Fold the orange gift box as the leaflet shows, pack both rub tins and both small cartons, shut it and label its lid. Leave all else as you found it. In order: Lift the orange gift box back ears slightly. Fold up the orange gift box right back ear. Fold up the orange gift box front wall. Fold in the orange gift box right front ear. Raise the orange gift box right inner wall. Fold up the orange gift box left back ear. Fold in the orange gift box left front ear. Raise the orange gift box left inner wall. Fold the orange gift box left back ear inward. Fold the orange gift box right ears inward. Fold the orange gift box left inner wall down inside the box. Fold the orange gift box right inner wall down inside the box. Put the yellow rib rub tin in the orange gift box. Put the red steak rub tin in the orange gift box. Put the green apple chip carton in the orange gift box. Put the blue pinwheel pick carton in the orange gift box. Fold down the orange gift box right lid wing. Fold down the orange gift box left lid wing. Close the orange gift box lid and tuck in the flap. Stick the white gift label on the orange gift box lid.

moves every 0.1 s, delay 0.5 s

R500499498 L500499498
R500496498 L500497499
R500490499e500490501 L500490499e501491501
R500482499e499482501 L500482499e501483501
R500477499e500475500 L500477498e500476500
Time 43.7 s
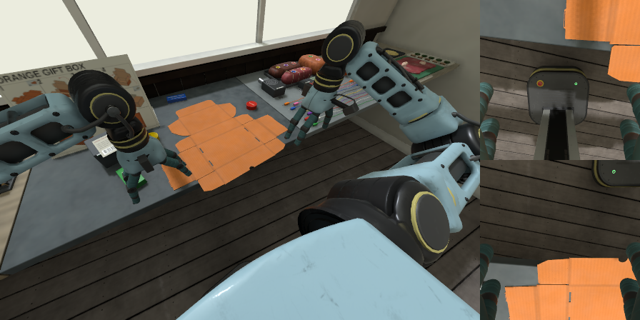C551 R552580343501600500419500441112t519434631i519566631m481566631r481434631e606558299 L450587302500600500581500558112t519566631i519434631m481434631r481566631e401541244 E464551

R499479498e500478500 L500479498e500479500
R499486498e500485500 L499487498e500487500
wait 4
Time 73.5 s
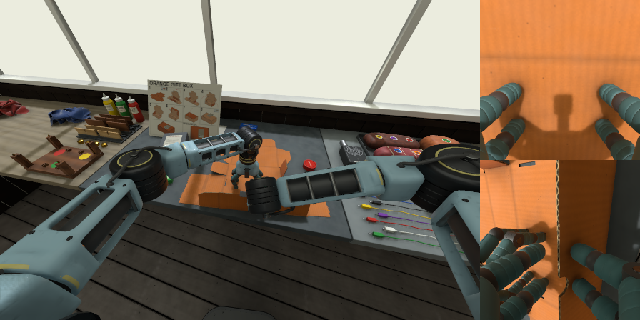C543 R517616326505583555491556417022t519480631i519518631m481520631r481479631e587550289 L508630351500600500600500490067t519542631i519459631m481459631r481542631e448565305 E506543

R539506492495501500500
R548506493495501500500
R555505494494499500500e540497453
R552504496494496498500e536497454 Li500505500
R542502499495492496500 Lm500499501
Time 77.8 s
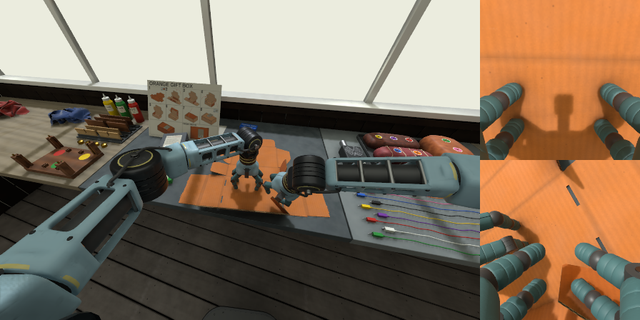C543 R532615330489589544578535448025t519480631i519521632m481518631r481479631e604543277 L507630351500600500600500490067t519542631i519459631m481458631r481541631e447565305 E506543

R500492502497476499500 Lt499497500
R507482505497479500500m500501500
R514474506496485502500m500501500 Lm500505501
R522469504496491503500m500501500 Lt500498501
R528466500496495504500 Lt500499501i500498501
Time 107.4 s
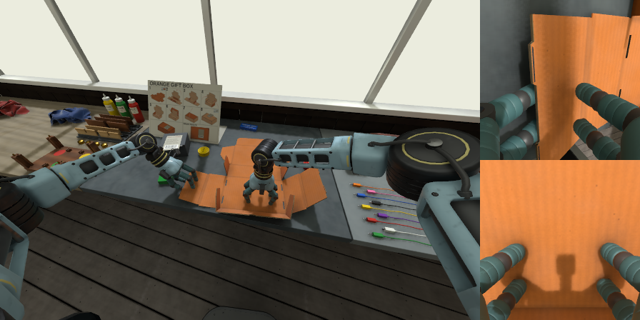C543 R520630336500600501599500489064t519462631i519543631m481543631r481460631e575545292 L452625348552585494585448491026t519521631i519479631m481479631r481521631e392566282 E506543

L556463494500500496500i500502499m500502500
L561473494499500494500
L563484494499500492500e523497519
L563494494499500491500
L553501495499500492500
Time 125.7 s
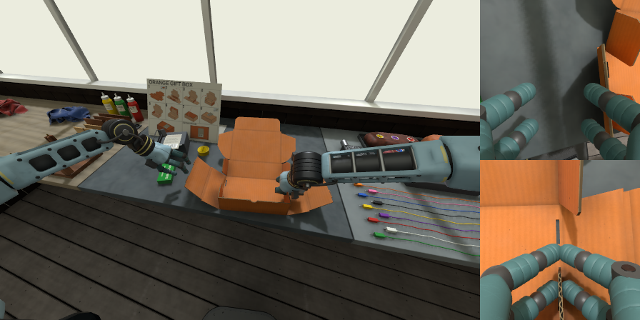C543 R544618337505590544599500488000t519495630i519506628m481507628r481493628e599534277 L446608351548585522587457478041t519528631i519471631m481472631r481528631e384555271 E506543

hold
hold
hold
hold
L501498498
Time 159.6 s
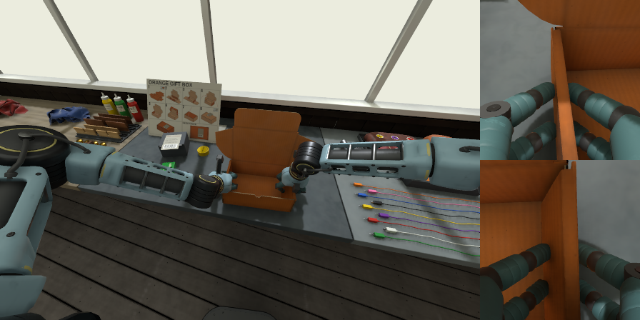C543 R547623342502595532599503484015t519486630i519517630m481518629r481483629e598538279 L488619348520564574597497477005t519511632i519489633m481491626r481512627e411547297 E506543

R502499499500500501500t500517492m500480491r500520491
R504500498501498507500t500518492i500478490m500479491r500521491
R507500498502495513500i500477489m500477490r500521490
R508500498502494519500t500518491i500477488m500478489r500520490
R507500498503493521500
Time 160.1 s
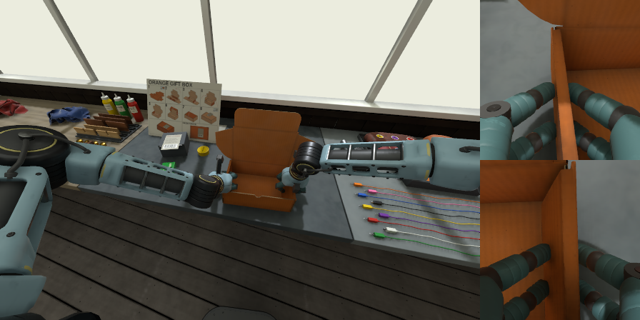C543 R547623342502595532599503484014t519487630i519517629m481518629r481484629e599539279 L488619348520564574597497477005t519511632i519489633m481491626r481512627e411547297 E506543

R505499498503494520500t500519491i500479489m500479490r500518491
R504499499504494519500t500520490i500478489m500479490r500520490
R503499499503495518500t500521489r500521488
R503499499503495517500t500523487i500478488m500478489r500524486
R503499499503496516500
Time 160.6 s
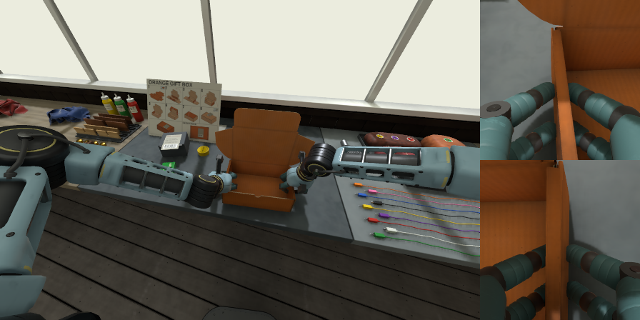C543 R548623341484593533597520490003t519491628i519510627m481511627r481491627e607542273 L488619348520564574597497477005t519511632i519489633m481491626r481512627e411547297 E506543

R503499499503496515500m500479489r500525484
R503499500503497512500
R502499500502498509500i500480490m500480490r500526483
Li500498499
R501498499 Li500494499
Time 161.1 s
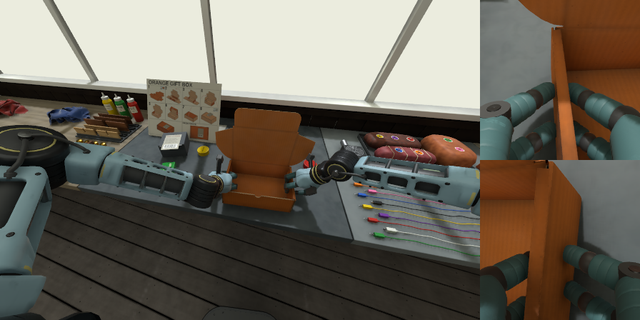C543 R549623341460585534590543499003t519490630i519509627m481509627r481489629e614549266 L488619348520564574597497477005t519511632i519489633m481491626r481512627e411547297 E506543

hold
Li500498498
Ri500481491m500481491r500527482 Li500503499
hold
hold
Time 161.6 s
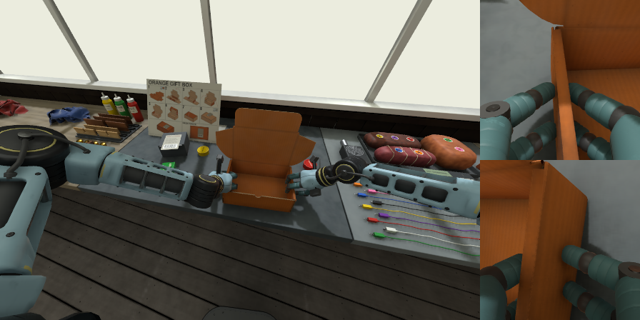C543 R549624341451580534586551503003t519489630i519509626m481509627r481489629e616553263 L488619348520564574597497477007t519511632i519488632m481491626r481512627e411547297 E506543

R500499499500500500500
hold
hold
R500499499t500525485i500482492m500482492r500527481
R499499499500500500500
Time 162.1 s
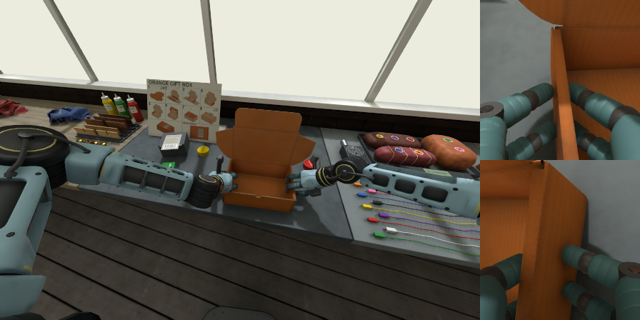C543 R550624341451580534586551503003t519489630i519509626m481509627r481489629e616553263 L488619348520564574597497477007t519511632i519488631m481491626r481512627e411547297 E506543

hold
hold
hold
Rt500519489i500486494m500486494r500522486
Rt500507497i500495498m500495498r500508496
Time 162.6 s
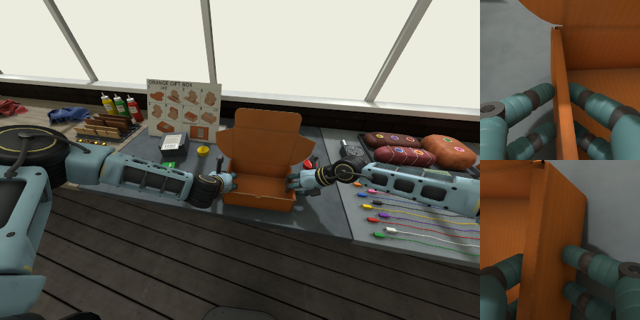C543 R549624341453581534587549502003t519489630i519509626m481509627r481489629e616552264 L488619348520564574597497477007t519511632i519488631m481491626r481512627e411547297 E506543

Rt500499500i500501500m500501500r500499500
Rt500497500i500503500m500503500r500497500
Ri500504501m500504501
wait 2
R499498499500502497500i500498500m500498500
R498496499499505490500
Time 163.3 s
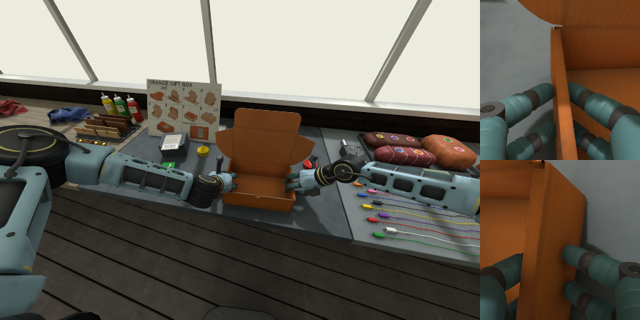C543 R549624341453582534587549502007t519487631i519509626m481510627r481486630e616552264 L488619348520564574597497477007t519510632i519488631m481491626r481512627e411547297 E506543

R496495499498507483500t500501499
R494495499497508478500
R493496500497508476500m500498499
R493496500497508476500i500499499r500501500
R494496500497509476500i500498499 Li500503500
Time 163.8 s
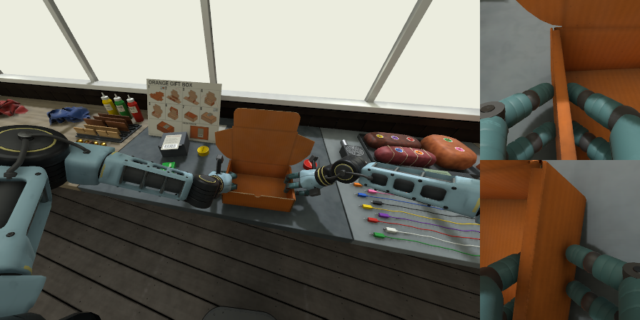C543 R549624341453581534587549502011t519485631i519512627m481513627r481484630e616552264 L488619348520565574597497477007t518510632i519487631m481491626r481512627e411547297 E506543

R494495500498508477500m500497499 Li500506499
R495493498505506482500 Li500508499
R496490497512503488500m500496498 Li500510498
R497487495518501493500i500497499 Li500511496
R498486494520500496500m500495498 Li500512495
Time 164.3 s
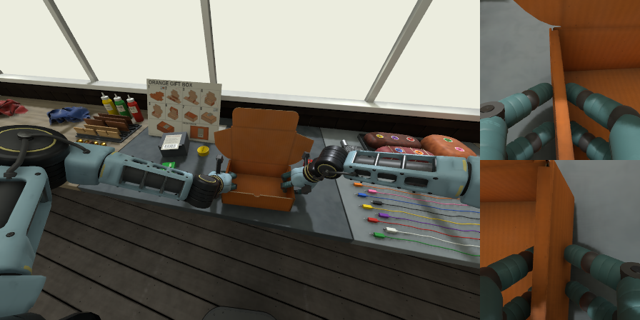C543 R548623341484593534597520490009t519486630i519511627m481512627r481485629e606542274 L488619348519565574597497477006t518509632i519487631m481490626r481511627e411547297 E506543

R498487494520500497500e507503495
R497488495520499497500i500496499m500494498e507506496
R497490496519499497500e508510497
R497490496519499498500m500493498e505507498
R498490495519499498500i500497498m500493497
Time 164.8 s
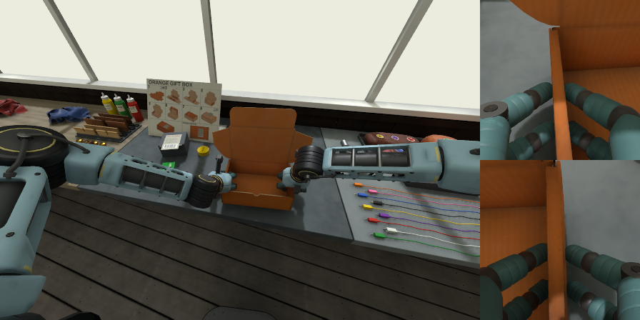C543 R548619341506589545599502484009t519486630i519511627m481512627r481486629e601537277 L488619348519564574597497477005t518509632i519488632m481490626r481511627e411547297 E506543

R498490495518499498500i500497498
R498493496513499499500m500492497
Rt500500501
Rm500492497
R498499499t500501500
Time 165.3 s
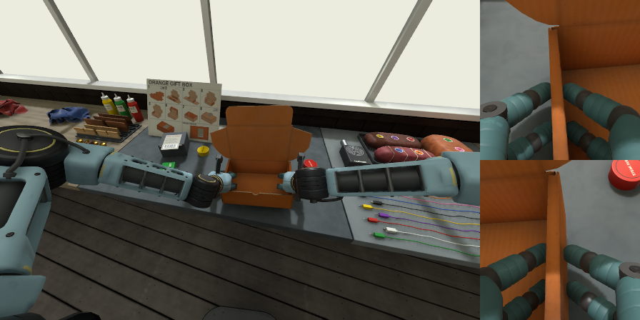C543 R547615340509574567599502485008t519486630i519510627m481512628r481486629e604539275 L488619349519564574597496477005t519508632i519487632m481490626r481511627e411547297 E506543

hold
Ri500499500m500491496
Rt499514498i500508502m500487494r500513495
Ri500510502
Ri500509501r500513494
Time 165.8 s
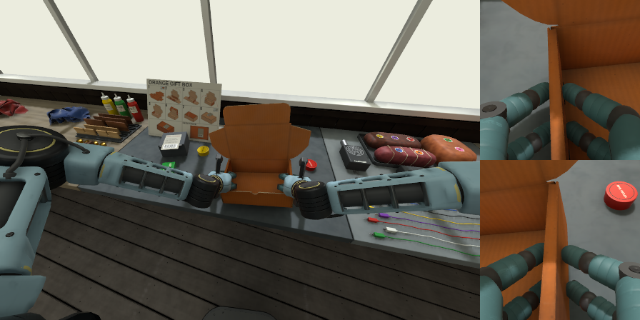C543 R547612340510564576599502486008t519484631i519509626m481512628r481486629e604540275 L488619349519564574597496478005t519508631i519487632m481491626r481511627e411547297 E506543

Rt500509498i500502500m500485493r500513494
Rt500507497i500497499r500513493
Rm500483492
Rt500506498
hold
hold
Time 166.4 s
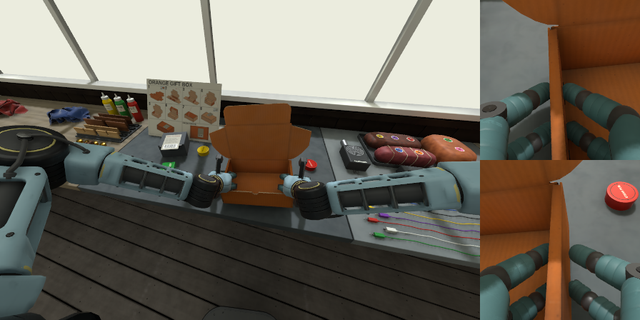C543 R547612340509564577599502486010t518490632i519517628m481514628r481493627e604540275 L488619349520564574597496477005t519508631i519487632m481491626r481512627e411547297 E506543

hold
R500502499500500501500
R501506499499499501500
R501508499
R501509498
R500508498
R500507499
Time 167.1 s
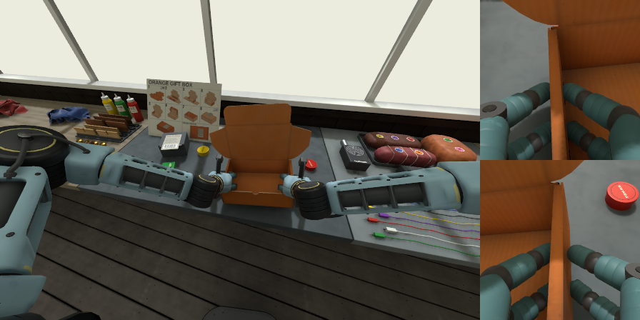C543 R547612340509564577599502486007t518491632i519514627m481515628r481494627e604540275 L488619348520565574597496477005t519508632i519487632m481491626r481512627e411547297 E506543

R500505499
R500505499
hold
Ri500498500
Ri500496500
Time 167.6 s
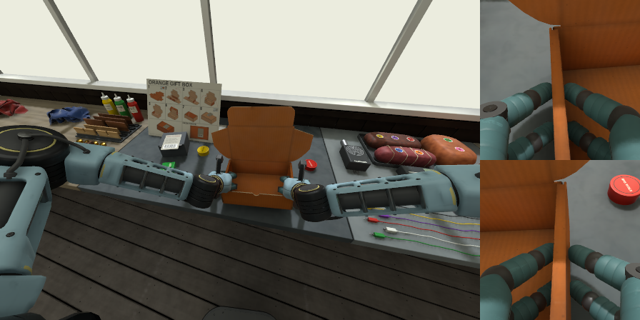C543 R547616339508565576599503487006t518492632i519514627m481514628r481494627e605542275 L488619348520564574597497477005t519509632i519488632m481491626r481512627e411547297 E506543

Ri500495499
Ri500494499
Ri500493498
Ri500492497
hold
R499501499
R499503499500501501500
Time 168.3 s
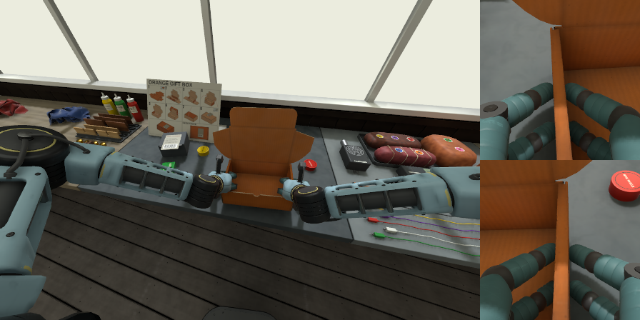C543 R547618339508565576599503487005t518492632i519513628m481514628r481494627e604543275 L488619348520564574597497477005t519510632i519488632m481491626r481512627e411547297 E506543

hold
R499502499
Li500501499
Li500501498
Li500502497
Li500504497
R500501499 Li500507497
R500503499500500499500 Li500509498
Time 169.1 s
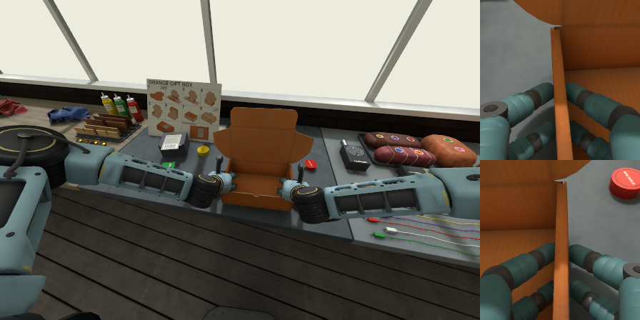C543 R547619339508565576599504486005t518492632i519513627m481514628r481494627e604544276 L488619348520564574597497477005t518510632i519488632m481491626r481512627e411547297 E506543

hold
R500502499
Li500502500
Li500503500
R500500499 Li500504500
Li500506499
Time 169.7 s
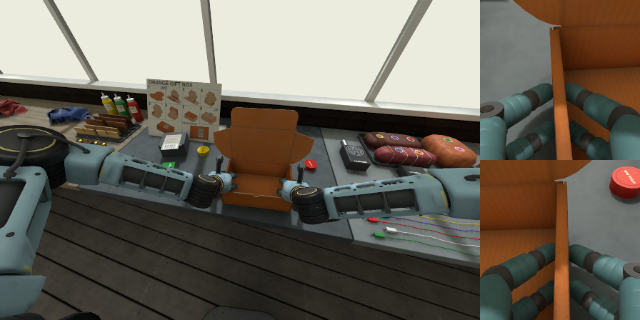C543 R547619340508565576599503487005t518492632i519513627m481514628r481494627e604544276 L488619348520565574597497477005t518509632i519488631m481490626r481511627e411547297 E506543

Rt500503499i500500499m500487495r500509495 Li500507498
Rt500501500i500500499m500496499r500503499 Li500508496
R500499499t500499500i500501500m500501500r500499500
R500495500500499500500t500497500i500502500m500503500r500497500
R500492501500498500500t500495500i500504501m500504500r500495500
R500489502t500488499i500509502m500508501r500491502
R500488502501498500500t500491500i500509503m500507502r500492503
R500488501i500504503m500503502
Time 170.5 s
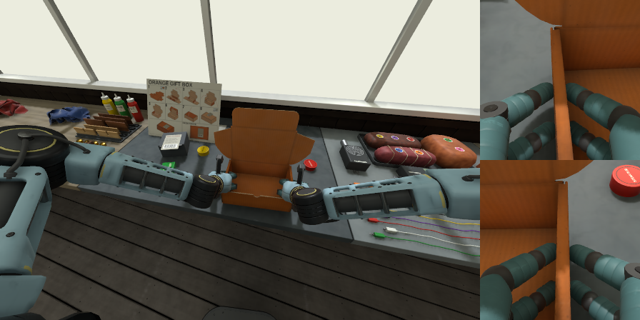C543 R547620339508565576599503487007t519492632i519515627m481515629r481493627e604545276 L488619348520564574597497477005t518510632i519488632m481490626r481511627e411547297 E506543

R500488500t500499500i500498502m500497502e501491497
R500489499i500495501m500496501r500498501
R500489499m500497500
hold
hold
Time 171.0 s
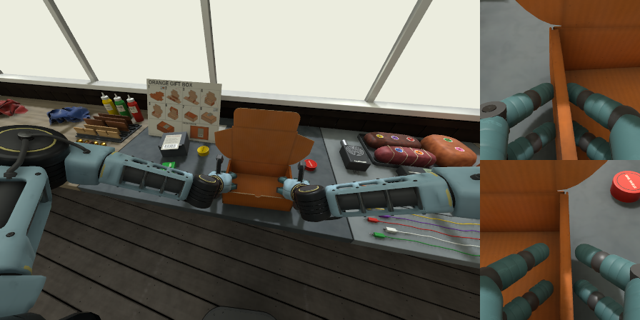C543 R547617340507565576599503489025t519482631i519522629m481522630r481485629e605543275 L488619348520564574597497477005t518510632i519488631m481491626r481511627e411547297 E506543

hold
hold
R500499499t500509500i500499500m500493500r500507500
Rt500516497m500486495r500514495
Rt500516496m500486495r500514495
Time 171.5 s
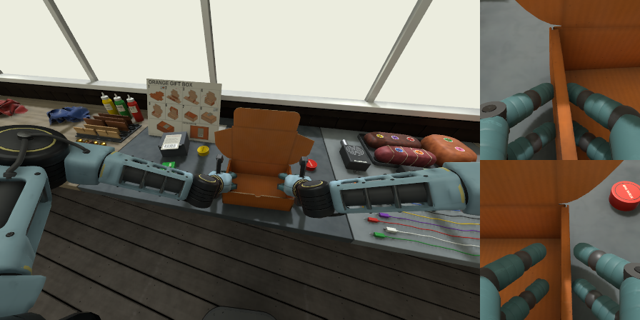C543 R547613340506564576599503489023t519481632i519519631m481519631r481482631e606540274 L488619348520564574597497477005t518510632i519488631m481491626r481511627e411547297 E506543

Rm500486495r500513494
Rm500487494r500513493
hold
Rr500512494
hold
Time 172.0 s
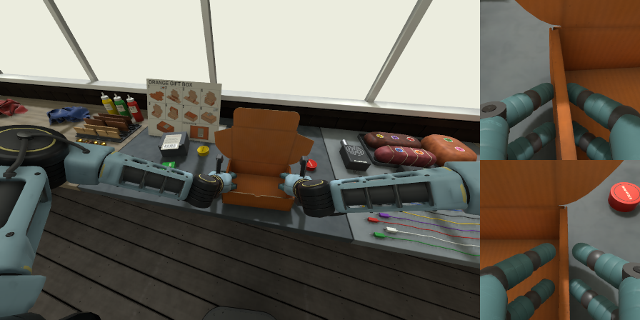C543 R547612340506564576599503489010t519492630i519518631m481514630r481490629e606540274 L488619348519565574597497477005t518510632i519488631m481491626r481511627e411547297 E506543

Rm500486494
hold
hold
R500502499500503504500
R501504499500507508500
